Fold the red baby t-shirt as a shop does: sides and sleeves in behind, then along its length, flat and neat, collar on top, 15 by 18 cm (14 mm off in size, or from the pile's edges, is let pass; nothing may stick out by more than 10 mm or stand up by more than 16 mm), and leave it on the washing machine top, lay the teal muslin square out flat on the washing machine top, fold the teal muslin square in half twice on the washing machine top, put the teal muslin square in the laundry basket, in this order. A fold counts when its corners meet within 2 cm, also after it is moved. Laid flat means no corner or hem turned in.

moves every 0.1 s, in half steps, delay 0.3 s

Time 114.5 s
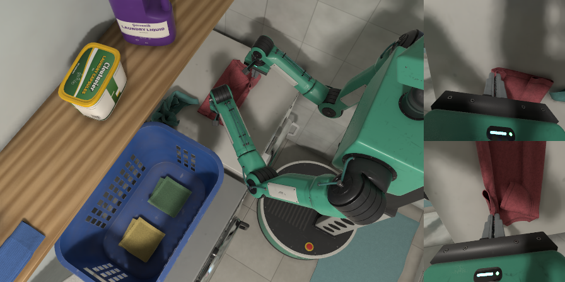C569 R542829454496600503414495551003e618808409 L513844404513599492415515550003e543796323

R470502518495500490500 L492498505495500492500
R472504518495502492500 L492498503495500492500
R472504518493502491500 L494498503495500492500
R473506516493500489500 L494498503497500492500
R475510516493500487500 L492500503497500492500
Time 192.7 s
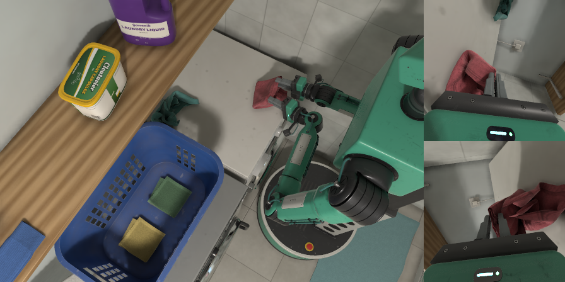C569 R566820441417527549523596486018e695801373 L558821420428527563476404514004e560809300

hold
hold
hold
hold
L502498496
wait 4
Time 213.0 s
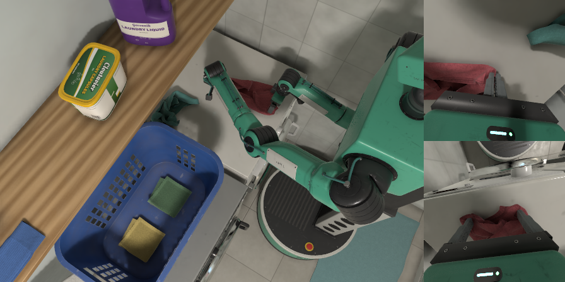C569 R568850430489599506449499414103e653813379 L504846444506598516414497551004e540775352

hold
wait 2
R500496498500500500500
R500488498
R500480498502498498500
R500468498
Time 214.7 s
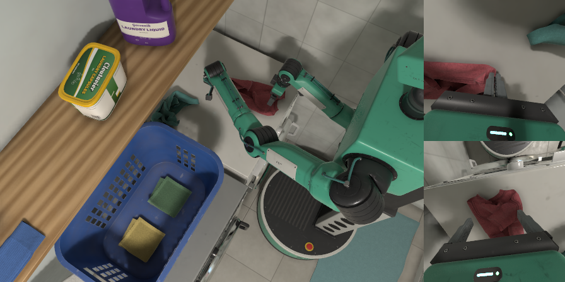C569 R566832432488599508449501414104e646813383 L504846444506598516414497551004e540775352

hold
R500498498500492500497
R500498496502486498494
R500500496502480498500
R500500494502476498495
R500500494502472498500
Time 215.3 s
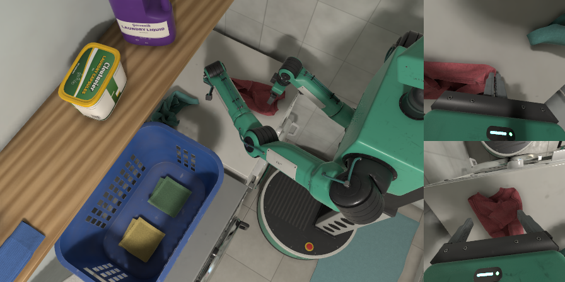C569 R565832432487599508453501412097e647814384 L504846444506598517414497551004e540775352

R500502494502472498495
R500504496502470496500
R500504494504468496495
R500504494504466496500
R500506494502464498494
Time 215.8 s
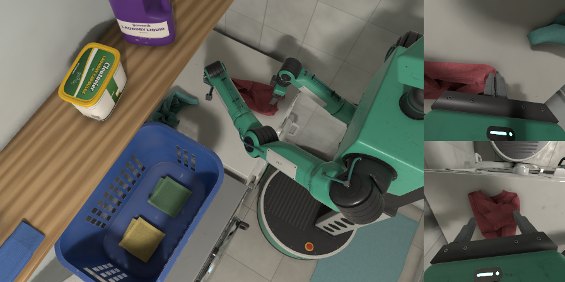C569 R565832431488599507474504403088e650814391 L504846444506598516414497551004e540775352

R500508496502464498500
R500510496502464496495
R500512496502464496500
R502512496504464496496
R502512496504468496500
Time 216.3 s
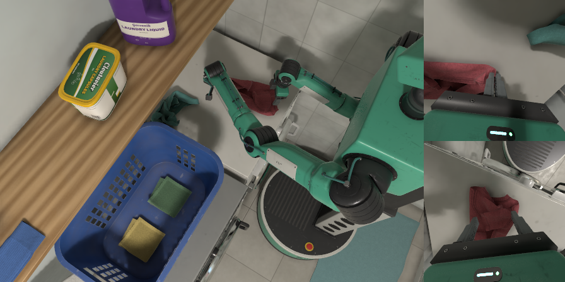C569 R565835430489599507510508401072e654815400 L504846444506598516414497551004e540775352

R500514498502474496500
R500520498498484498500
R500528498498494498500
R502532498498500496500
R502536498
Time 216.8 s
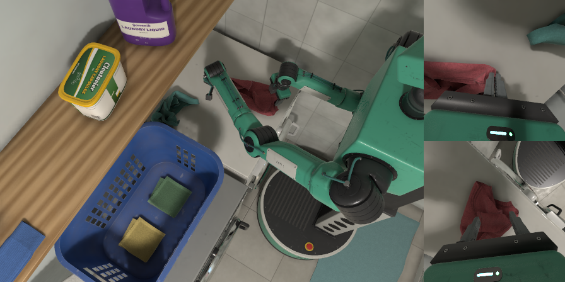C569 R565839430490599506534509407068e657814407 L504846444506598516414497551004e540775352

R502534498498500498500
R502528498498500498500
R500516498
hold
R500498496
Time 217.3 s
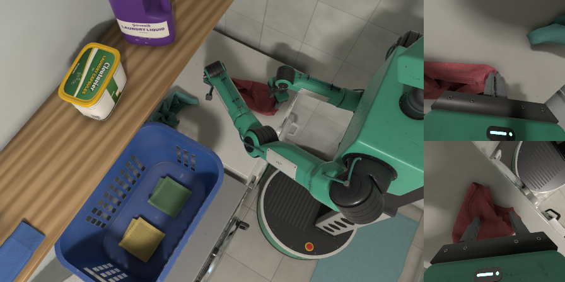C569 R565848430493600504536507407068e658814407 L504846444506598516414497551004e540775352

hold
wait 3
R500500498
R500502498
R500502498
R502502498
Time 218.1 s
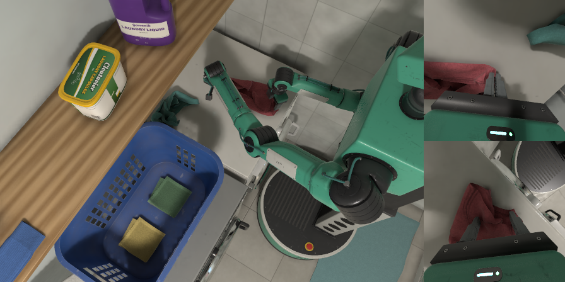C569 R565849430493600504536506407068e658814407 L504846444506598516414497551004e540775352

R502504498
hold
R500502498
R500504498
hold
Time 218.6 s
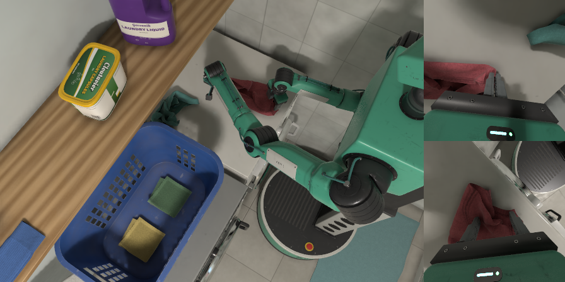C569 R565850430493600504536506407067e658814407 L504846444506598516414497551004e540775352

hold
hold
R502502498
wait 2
R500502498502500500503
R500502498502504500503
R500502496500508500500
R500502494500508500500
R499502494500508500503
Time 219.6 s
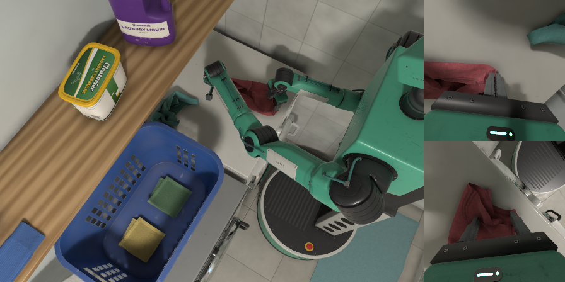C569 R565850430493600504534506406070e658814407 L504846444506598516414497551004e540775352

R499502494500508500500
R499502494502508500500
R499502494502508500500
R499502494500508500504
R498502496500508500500
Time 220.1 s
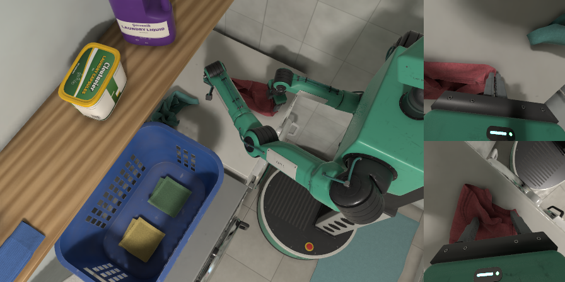C569 R564850429493600505527506404073e657814405 L504846444506598516414497551004e540775352

R498502496500508500503
R499502494500508502500
R499502494502508502500
R499502494502508500500
R499502494500506500504
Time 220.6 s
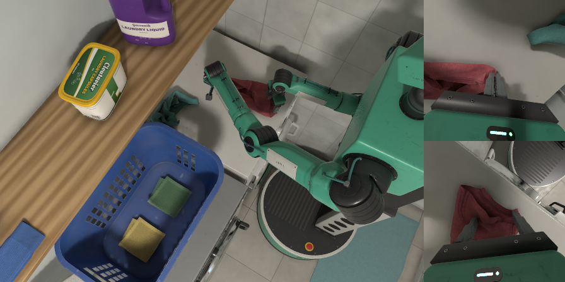C569 R564850428493600504521505402080e656815402 L504846444506598516414497551004e540775352

R499502494500506500500
R498502496500506500500
R500502496
R500500496502502500500
hold
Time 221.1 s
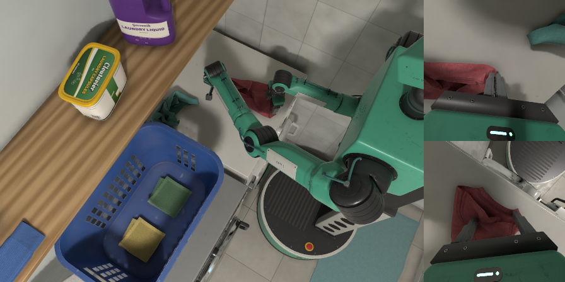C569 R563850428494600504516505401084e655815400 L504846444506598516414497551004e540775352

R500502498
hold
hold
R500486498
R500474498
R500462498502500502500
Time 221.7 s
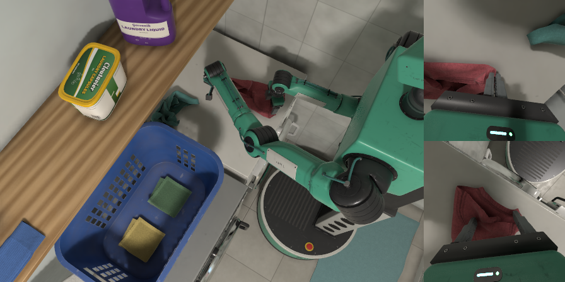C569 R563850427494600504515505401084e655815400 L504846444506598516414497551004e540775352

R500454498502498504500
R496450502503498506500
R489450507505496508500
R487452513505496508500
R485456517505496508500
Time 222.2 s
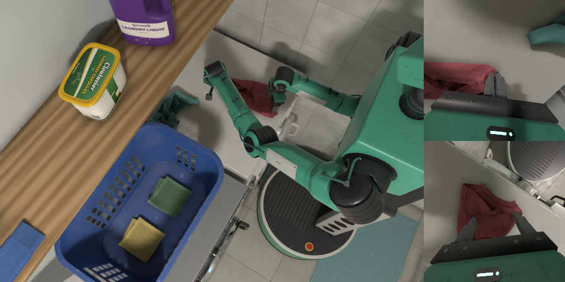C569 R563840428491599506516507401084e654815401 L504846444506598516414497551004e540775352

R483462517505498506500
R485468513503498506500
R492482505502498504500
hold
R502498498
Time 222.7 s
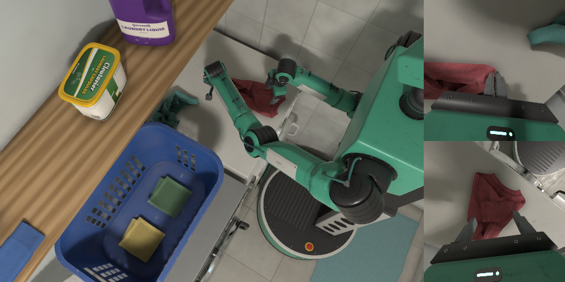C569 R559830432484598510518512402084e650815405 L504846444506598516414497551004e540775352

hold
R500498498
R500502496502498502500
R500506494504494504500e509500487
R503514492507488511500e522502474
R505518490511482515500e539502463
R511522489514476519500e556498456
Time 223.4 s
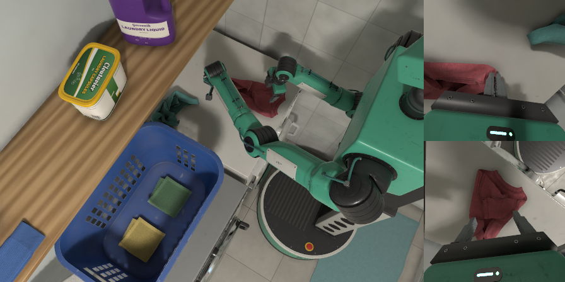C569 R558830432482598510519514403084e651815405 L504846444506598516414497551004e540775352

R513520487520472524500e569494448
R517518487526470524500e577488440
R521510486532468525500e582482435
R527502488536466523500e586474431
R535492489540466521500e586466431
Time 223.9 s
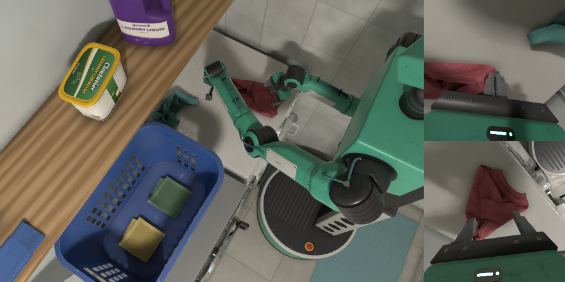C569 R561835430461590519536533413084e667813392 L504846444506598516414497551004e540775352

R537482489543470520500e584460433
R539474489545472518500e578458436
R537470491543476516500e569458444
R535470491537480511500e556458452
R529470490531484509500e543464461
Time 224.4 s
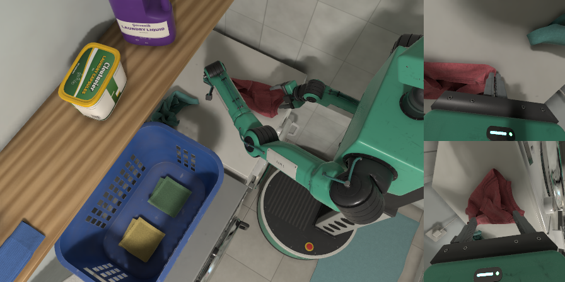C569 R569834428440573533547565440084e690804374 L504846444506598516414497551004e540775352

R523476492526488506500e531472470
R514484495516492503500e517484483
R506492497
R502498498502500500500
hold
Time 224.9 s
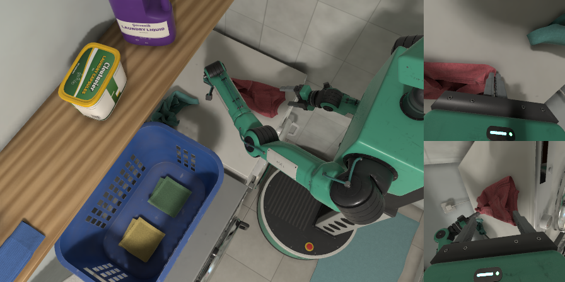C569 R576827426429557542548582470084e701795365 L504845444506598516414497551004e540775352

hold
R500510498500500502489
R498522500502500504472
R494532501504500504500
R490536503503500506481
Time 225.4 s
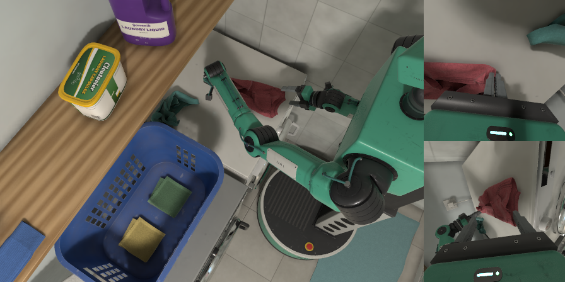C569 R577826427429556543548583471084e701795365 L504846444506598516414497551004e540775352

R488540505503500506500
R487540507503500506495
R485538509
R485534509502500502497
R485528509
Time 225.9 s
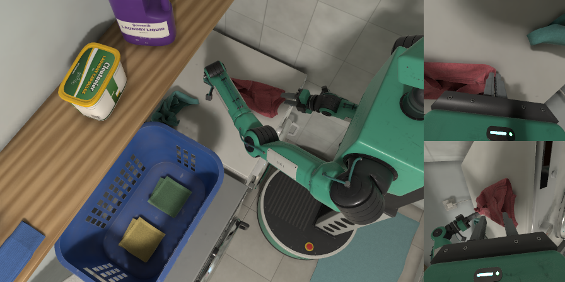C569 R574837428426551544543586474032e698797365 L504846444506598516414497551004e540775352

R487522507
R492512501
hold
hold
R502498498
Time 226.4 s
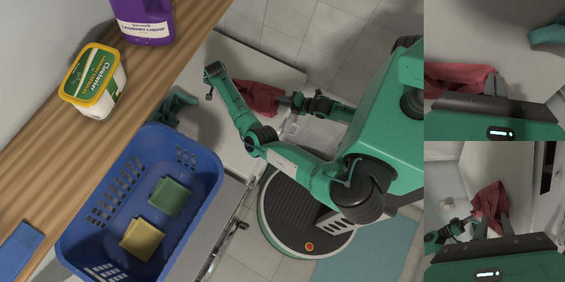C569 R570844430425550544543587475029e694800367 L504846444506598516414497551004e540775352

hold
R498498502
R492498505
R489500509
R487500509
R487498511
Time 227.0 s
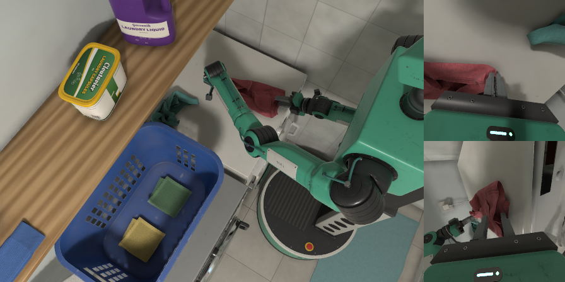C569 R569844431425550544543587475029e693800368 L504846444506598516414497551004e540775352

R487498509
R489500507
R490500505
hold
hold
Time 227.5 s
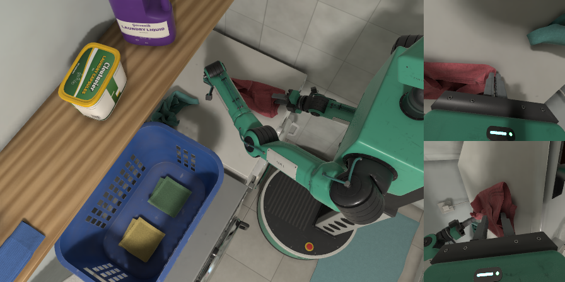C569 R566845434425550544543587474029e690803371 L504846444506598516414497551004e540775352

hold
R502498498500500500492
R504500498500500498486
R504500496
R504500496500500500494
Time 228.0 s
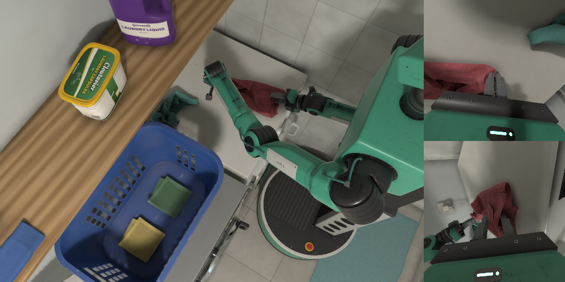C569 R565845435426550544543587474016e690803372 L504846444506598516414497551004e540775352

R502500494
R504502496500500500497
R504500496
R504500496500500500495
hold
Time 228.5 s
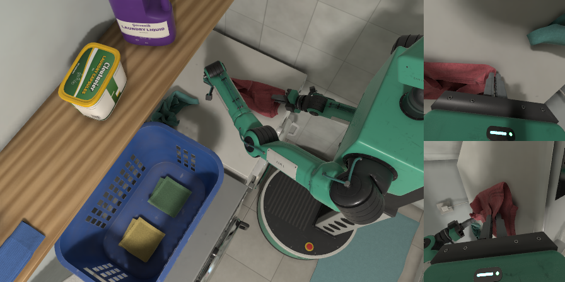C569 R566846434426550544543586474003e690803371 L504846444506598516414497551004e540775352

R502500496
hold
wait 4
R502496502
R506496504
R507496507
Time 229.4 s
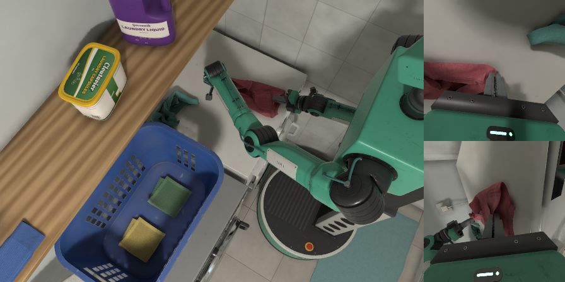C569 R566846434426551544543586474002e691803371 L504846444506598516414497551004e540775352

R509494507
R509492507
R509492509
R509492509
R509492509e505498506
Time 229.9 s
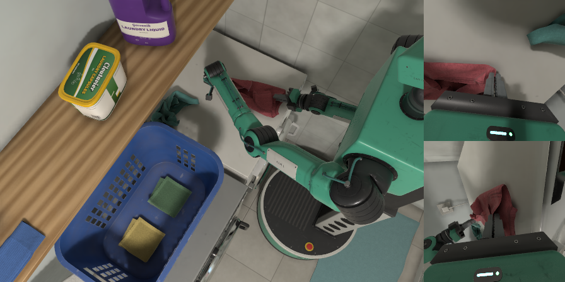C569 R568845436426550544543586474002e693803373 L504846444506598516414497551004e540775352

R509490509e505498506
R509488509e507500509
R511488509
R511490509
R509488509
